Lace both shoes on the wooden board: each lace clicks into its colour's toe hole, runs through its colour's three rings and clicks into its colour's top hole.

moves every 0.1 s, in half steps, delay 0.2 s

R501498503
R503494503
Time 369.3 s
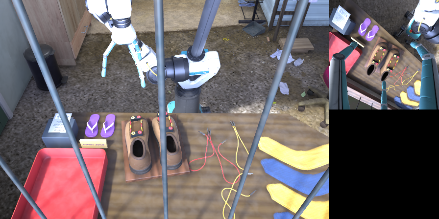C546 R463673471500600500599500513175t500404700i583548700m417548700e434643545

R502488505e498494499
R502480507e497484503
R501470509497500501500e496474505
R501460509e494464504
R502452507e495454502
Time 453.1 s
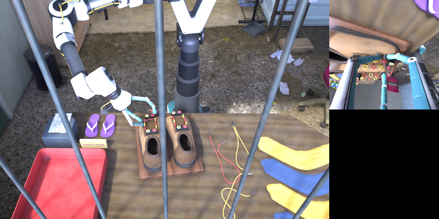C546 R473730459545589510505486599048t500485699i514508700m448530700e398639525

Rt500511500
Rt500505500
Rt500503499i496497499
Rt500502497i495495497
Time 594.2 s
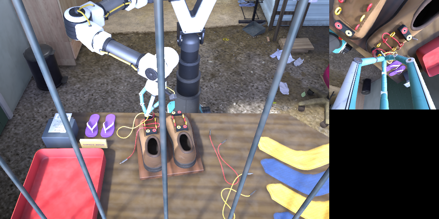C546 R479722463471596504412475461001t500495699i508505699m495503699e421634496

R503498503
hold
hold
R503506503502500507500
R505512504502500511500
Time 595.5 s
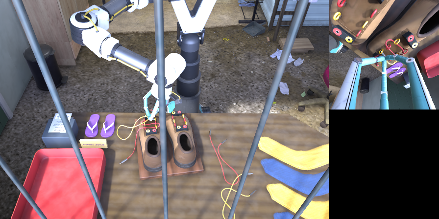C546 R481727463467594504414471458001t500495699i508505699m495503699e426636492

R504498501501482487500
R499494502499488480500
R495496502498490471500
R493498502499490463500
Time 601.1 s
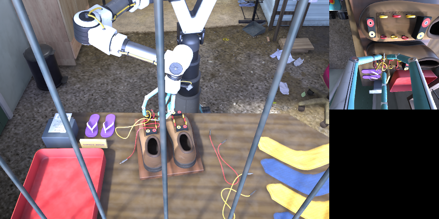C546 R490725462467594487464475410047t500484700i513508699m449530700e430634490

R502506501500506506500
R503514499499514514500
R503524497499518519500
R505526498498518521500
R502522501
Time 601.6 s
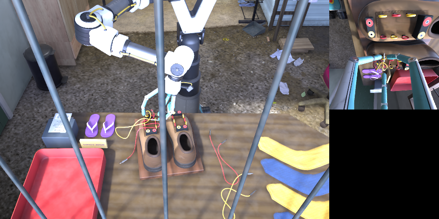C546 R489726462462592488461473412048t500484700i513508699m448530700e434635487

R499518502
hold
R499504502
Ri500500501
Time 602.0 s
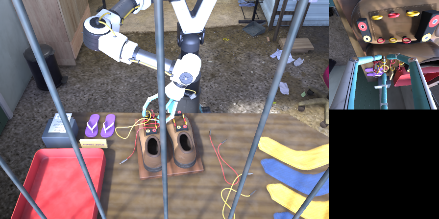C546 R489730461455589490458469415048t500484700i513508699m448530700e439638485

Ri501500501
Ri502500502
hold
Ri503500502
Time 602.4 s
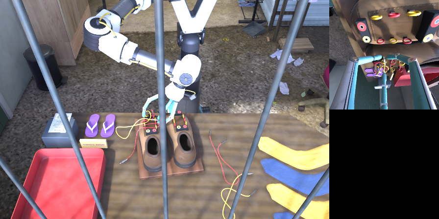C546 R489730461455589490458469415047t500484700i512508699m448530700e439638485

Ri504501502
Ri505501502
Rt500507500i493495501
Ri491493501
hold
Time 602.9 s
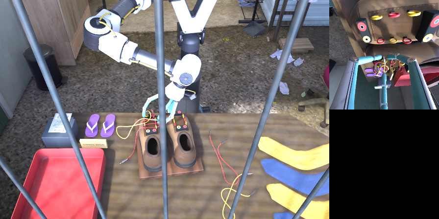C546 R489730461455589490458469415046t500486700i512507700m448530700e439637485

Ri489493498
Rt500502499i489493496
Rt500503499i489494494
Rt500505498i493497495
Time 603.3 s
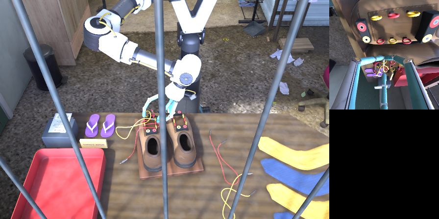C546 R489730461455589490458469415038t500490700i505502701m448530700e439637485

Rt500506498i498499496
Rt500507498i500498497
Ri502496497
Ri503494499
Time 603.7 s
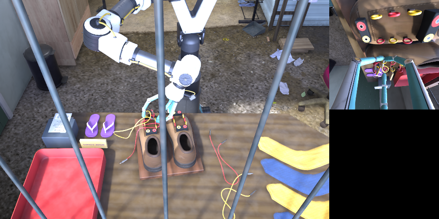C546 R488731461455589490458469415037t500492699i504505698m448530700e439638485

Rt500502500i503492501
Rt500500501i501491502
hold
hold
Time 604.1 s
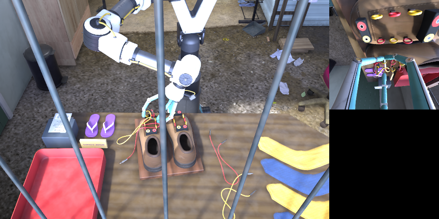C546 R489730461455589490458469415038t500493700i509501699m448530700e439638485

Rt500498499i494506499
R501500503500502500500t500498498i491509498
R503504503501502498500t500498498i490510497
R507504503500504494500i494505497
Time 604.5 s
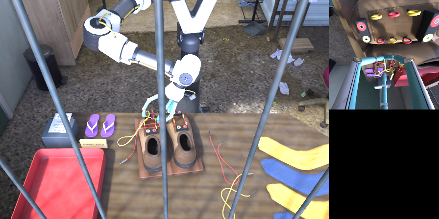C546 R489730461455589490458469415038t500491699i504506699m448530700e439638485

R506502502498510482500t500501501i498500499e469500518
R502498501497516473500i503495501
R500496500499514476500i508490502
R500496500i505495502
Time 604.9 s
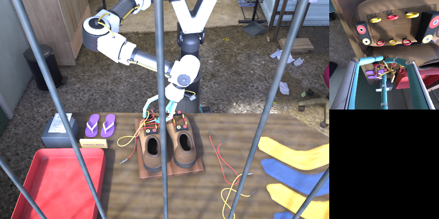C546 R490731461462592492451473417038t500491699i501507698m448530700e435638487

Ri505498502
Ri505500502
Ri507502503
Ri508504503
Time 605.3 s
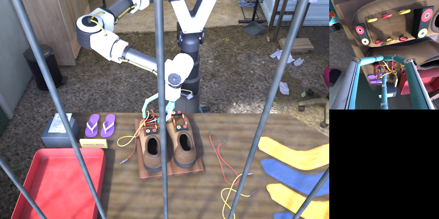C546 R490731461467594493447476419037t500491699i505501699m448530700e432638489

Rt500494500i512506501
Ri509504499
Ri508504498
Ri508506498
Ri507507500
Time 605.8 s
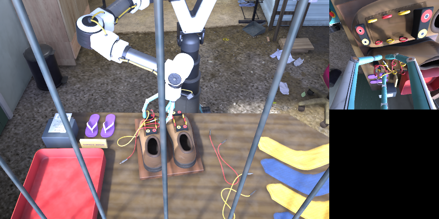C546 R490731461467594493447476419046t500485699i513505698m448530700e432638489

Ri504506502
Ri496501503
Ri491498502
Ri491497502
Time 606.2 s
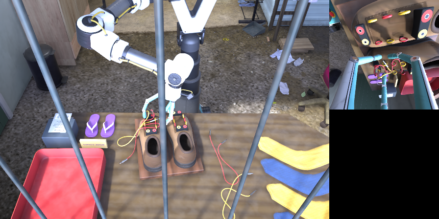C546 R490731461467594493447476419050t500485699i517509698m448530700e432638489

Ri491497502
Ri493496502
Ri495495500
Ri498496498
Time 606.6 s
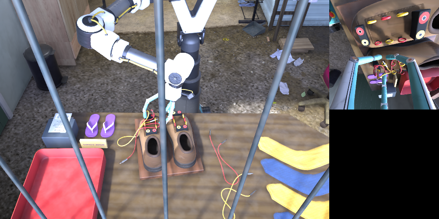C546 R491731461468594493447476419045t500485699i509505701m448530700e432638489

Ri505501498
R499500504500496500500i508504498
R495496507501478498500i508505498
R491490507501456496500i509507499
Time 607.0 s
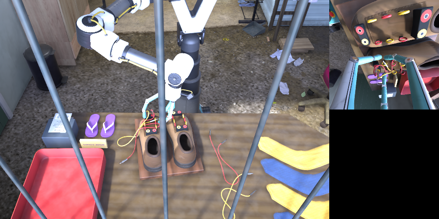C546 R490731461467594493447476419044t500485699i510503698m448530700e431638489

R486486509500440494500i507507501
R483486511500436496500i499501502
R488490508499454497500i496498502
Ri495497501
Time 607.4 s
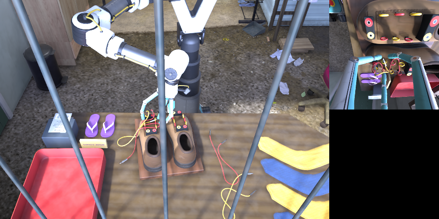C546 R488730461473595485472477407051t500485699i518510698m448530700e425636493

hold
hold
hold
R501496503500500500500t500507500i492496500
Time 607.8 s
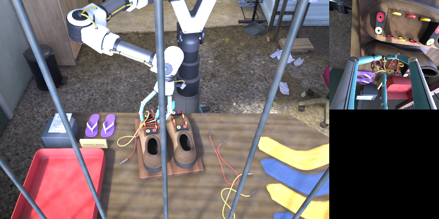C546 R487730462475595482482477404048t500485699i513507699m448530700e423635495

hold
Rt500505500
Rt500503500
Rt500504499i498499500
Rt500505499i498498500
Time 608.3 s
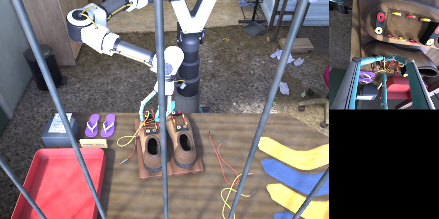C546 R487729462475595482482477404039t500490700i506504700m448530700e423635495

Rt500506498i497497500
Rt500506497i497496499
Rt500506497i497496498
Rt500506497i497495497
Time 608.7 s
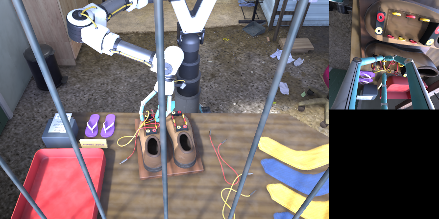C546 R487729462475595482482477404038t500491700i506504700m448530700e423635495

Rt500505498i497495497
Ri497495497
Rt500504499i497495497
Rt500504500i498495498
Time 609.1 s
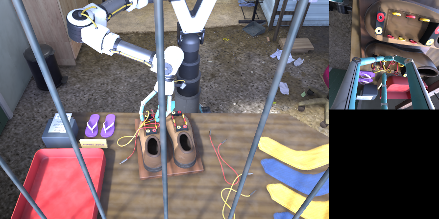C546 R487729462475595482482477404037t500492699i505503699m448530700e423635495

R503498503t500503501i499496500
R507498505t500503501i499499502
R511496504t500502500i499502503
R515496506i499505503
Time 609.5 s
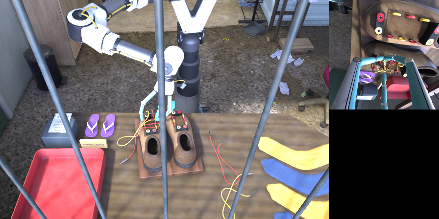C546 R487729462475595482482477404036t500492700i505500698m448530700e423635495

R515496506t500499499i500506502
Rt500498499i501504500
Ri501499499
Rt500499500i501497498
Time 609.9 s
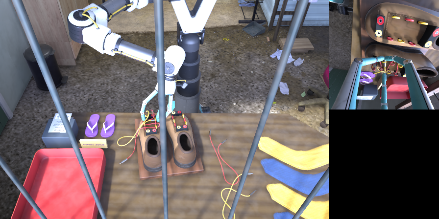C546 R489729462475595482482477404037t500493700i505506702m448530700e424635494

hold
hold
Rt500493500i508504500
hold
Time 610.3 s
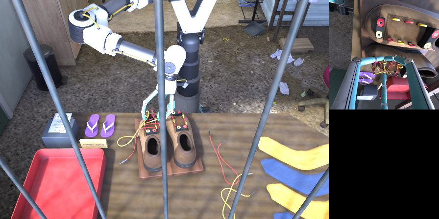C546 R490729462475595482482477404037t500492699i506504700m448530700e424635494

hold
hold
hold
hold
hold
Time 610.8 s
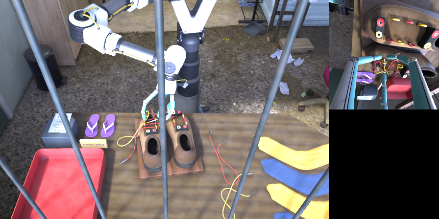C546 R490729462475595482482477404048t500485699i513508700m448530700e424635494

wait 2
R503486503
R501474503
R493466502497508490500
R484468502498518478500
R471476502497530464500
R463484503498538456500
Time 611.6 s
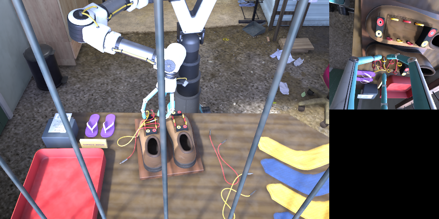C546 R489725462478596482479477405048t500485699i513508700m448530700e420634497

R459490501500544451500
R459494501501546449500
R464494499503542454500
R468494498503536460500
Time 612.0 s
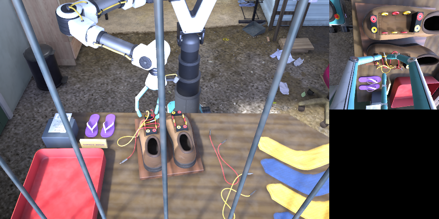C546 R484723463498599484454485412048t500485699i513508700m448530700e405636513

R481494499504524474500
R491496501
hold
hold
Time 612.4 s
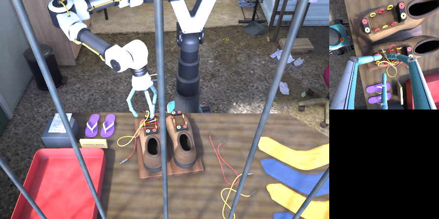C546 R480723462516598485437499423048t500485699i513508700m448530700e398637525

hold
hold
R501498503i498499500m519489500
Rm517490500
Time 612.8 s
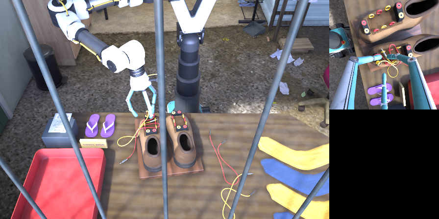C546 R480723462517597485436500423048t500485699i513508700m448530700e398637525

Rm516491500
Rm513492500
Rm513493500
Rm513493500
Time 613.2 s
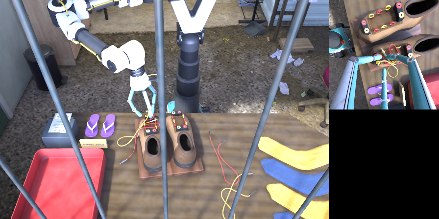C546 R480723462517597485436500423030t500485699i512507700m469518700e398637525

Rm513493499
hold
Rm505497500
hold
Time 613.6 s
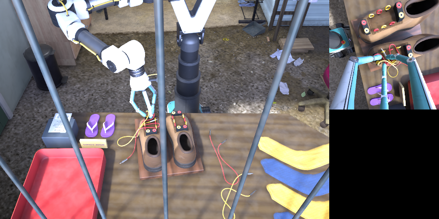C546 R480723462517597485436500423018t500485699i512507700m485509699e398637525

hold
hold
R503504497511498500500t500501500i498499499m503498499
R504510491521498502500t500506498i492495497m508495497
R506516485531496503500t500501500i498499499m502499499e532502444
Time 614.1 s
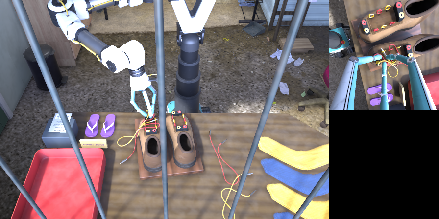C546 R480723462517598486436501423016t500485699i511507700m487508700e398637524

R508520484531496503500t500505499i493496498m506497498
R509520488523496502500t500498502i505503502m497502502
R506518496513498501500t500499501
R506518502506498500500
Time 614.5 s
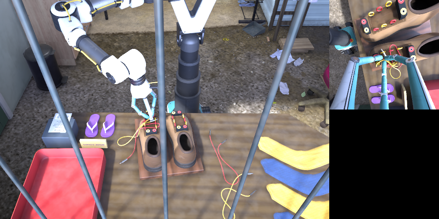C546 R481726460516599503438512423005t500489699i506503698m492505698e404638515

R505516504i502501500
hold
hold
hold
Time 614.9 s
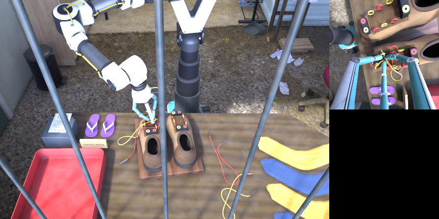C546 R482729461516599506438515423012t500487700i511506699m489505699e405639513

hold
Rm498503501
hold
hold
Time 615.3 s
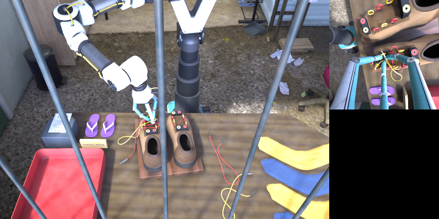C546 R482729461515599506438515423012t500487700i511506699m490505699e405639513

Rt500505500i496498500m504499501
hold
Rt500505500i496498500m504499500
Rt500505500i500501500m501501500
R501500503t500503499i496498499m505498498
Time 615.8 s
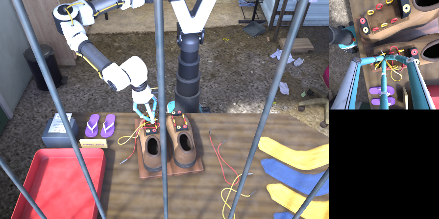C546 R482729461515599506438515423006t500492700i509505700m492504700e405639513

Rt500507497i490494496m511494496
Rt500507497i489494496m511494496
hold
hold
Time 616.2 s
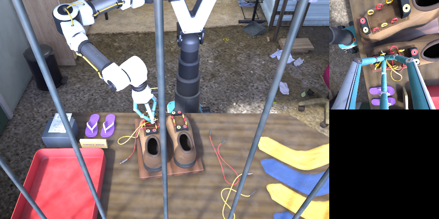C546 R482730461516599506439515423001t500494699i508504699m494503699e405639513

hold
R504496506498514512500
R507494509496528522500
R513490511492536531500
R513490511492538531500
